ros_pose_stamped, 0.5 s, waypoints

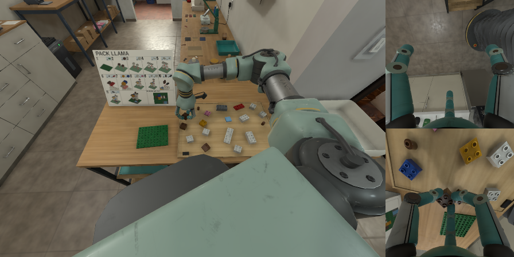R 491 -202 906, 0 0 -100, -78 63 0, 23, tips 0 -23 146, 10 6 142, -18 14 146. L 291 448 1167, 0 0 -100, 0 -100 0, 142, tips 0 82 147, 71 -41 147, -71 -41 147. Base. Head -27 56. Camera 88 -32 1437, 50 -25 -83, -45 -89 0
right_pose: {position: {x: 0.4910, y: -0.2015, z: 0.9063}, orientation: {x: -0.430, y: 0.903, z: 0.001, w: 0.002}}
right_gripper: {position: 0.0230}
right_thumb: {thumb_x: 0.0000, thumb_y: -0.0234, thumb_z: 0.1462}
right_index: {index_x: 0.0099, index_y: 0.0060, index_z: 0.1421}
right_middle: {middle_x: -0.0185, middle_y: 0.0143, middle_z: 0.1459}
left_pose: {position: {x: 0.2907, y: 0.4485, z: 1.1667}, orientation: {x: 1.000, y: 0.000, z: -0.001, w: 0.001}}
left_gripper: {position: 0.1421}
left_thumb: {thumb_x: 0.0000, thumb_y: 0.0820, thumb_z: 0.1466}
left_index: {index_x: 0.0711, index_y: -0.0410, index_z: 0.1465}
left_middle: {middle_x: -0.0711, middle_y: -0.0410, middle_z: 0.1465}
base: {forward: 0.0000, left: 0.0000, turn_left: 0.000}
head: {pan: -0.468, tilt: 0.978}

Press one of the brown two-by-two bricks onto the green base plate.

right_pose: {position: {x: 0.4708, y: -0.0764, z: 0.8989}, orientation: {x: -0.713, y: 0.701, z: 0.000, w: -0.001}}
right_gripper: {position: 0.0087}
right_thumb: {thumb_x: 0.0000, thumb_y: -0.0145, thumb_z: 0.1433}
right_index: {index_x: 0.0100, index_y: 0.0055, index_z: 0.1421}
right_middle: {middle_x: -0.0118, middle_y: -0.0001, middle_z: 0.1409}
left_pose: {position: {x: 0.2910, y: 0.4493, z: 1.1662}, orientation: {x: 1.000, y: 0.000, z: -0.001, w: 0.002}}
base: {forward: 0.0001, left: 0.0002, turn_left: 0.000}
